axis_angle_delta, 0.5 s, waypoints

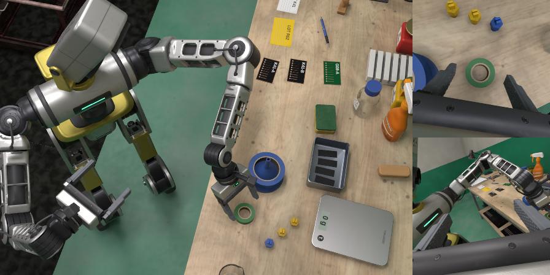R 384 -66 1201, -38 92 -11, 93 37 -9, 110. L 551 240 959, 50 11 -86, 21 -98 0, 85. Camera 929 -74 2328, -41 22 -89, 51 86 -2

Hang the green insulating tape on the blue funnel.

right position: 0.0 0.0 0.0
left position: 0.9 0.2 -3.7; rotation: 0.23 0.97 0.02 0.1
